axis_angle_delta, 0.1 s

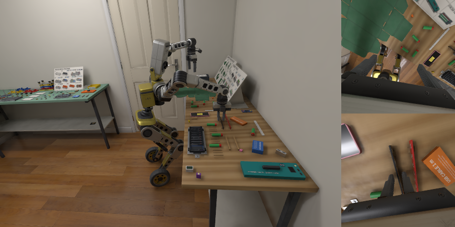R 375 -482 23, 0 0 -100, 94 -35 0, 22. L 337 -53 288, 0 0 -100, 0 -100 0, 110. Base. Camera -164 -1367 612, 18 87 -46, 96 -25 -9

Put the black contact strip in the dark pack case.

right position: 0.0 0.0 0.0; gripper: 0.0
left position: 0.0 0.0 0.0
base: 0.0 0.0 0.0
